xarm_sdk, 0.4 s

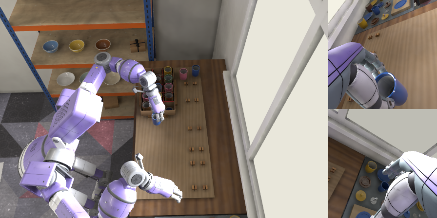R 555 -174 357, 0 0 -100, 100 0 0, 96, tips 15 -12 123, 21 106 124, 4 106 125, -13 107 122. L 436 301 164, 0 -1 -100, -62 78 -1, 43, tips 15 -17 124, 24 -75 125, 6 -74 125, -11 -43 56. Base. Camera 632 -547 1506, -10 55 -83, 99 15 -2
right.set_servo_cartesian([555.0, -173.9, 357.4, 180.0, -0.1, 90.0])
right.set_gripper_position(850)
right.move_thumb(14.9, -12.0, 123.1)
right.move_index(21.1, 105.6, 124.2)
right.move_middle(3.9, 106.3, 125.3)
right.move_ring(-12.6, 106.7, 121.6)
left.set_servo_cartesian([436.1, 300.6, 164.4, -179.6, -0.1, -141.4])
left.set_gripper_position(383)
left.move_thumb(14.8, -16.5, 124.3)
left.move_index(24.1, -75.3, 125.3)
left.move_middle(6.1, -74.4, 125.3)
left.move_ring(-10.7, -42.7, 55.6)
base.move(0.0, 0.0, 0.0)

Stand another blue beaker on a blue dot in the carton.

right.set_servo_cartesian([555.1, -174.1, 357.3, 180.0, -0.1, 90.0])
left.set_servo_cartesian([467.2, 395.1, 163.1, -180.0, -0.2, -128.9])
left.set_gripper_position(250)
left.move_thumb(16.8, -38.6, 120.3)
left.move_index(22.7, -62.1, 123.1)
left.move_middle(6.2, -63.5, 122.6)
left.move_ring(-10.8, -42.7, 55.6)
base.move(0.0, -0.1, 0.0)
